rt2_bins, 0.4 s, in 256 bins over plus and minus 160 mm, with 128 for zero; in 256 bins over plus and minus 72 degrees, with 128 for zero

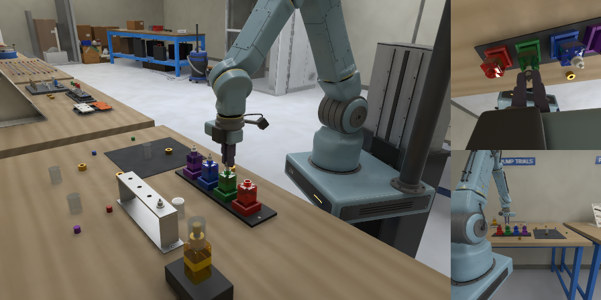R 450 132 114, -1 1 -100, 42 -91 -1, 9. Base. Camera 637 818 448, -23 -89 -40, -97 24 2

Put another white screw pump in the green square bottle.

0 128 128 120 128 128 128 182 128 128 128
